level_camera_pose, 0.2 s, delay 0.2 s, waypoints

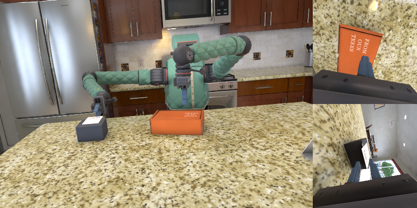R -337 311 1122, 4 17 -98, 1 -99 -17, 26. L 111 251 992, 0 100 0, -25 0 -97, 0. Base. Camera 1307, -2 24 97, 100 8 0
R416578530504517402501401483026 L528563498500600500475500403000 B500500500

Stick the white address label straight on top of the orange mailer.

R416578529504518402500402482026
